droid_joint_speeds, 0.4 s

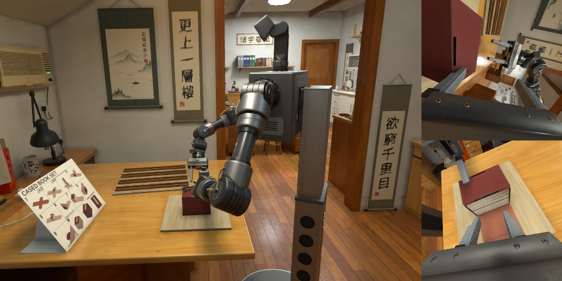R joints 61 14 -91 71 -51 15 32, 465 33 130, -27 65 -71, 94 35 -3, 50. L joints -6 46 -38 116 -18 1 117, 367 131 175, 46 -84 -29, 14 -25 96, 109. Torso joints 857. Base. Camera -242 1252 706, 44 -86 -25, -89 -45 -2

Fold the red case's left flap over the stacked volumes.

[-0.22, 0.22, 0.21, 0.24, 0.16, -0.45, 0.48, 0.54, 0.00, 0.00, 0.00, 0.00, 0.00, 0.00, 0.00, 0.00, 0.000, 0.000, 0.000, 0.000]
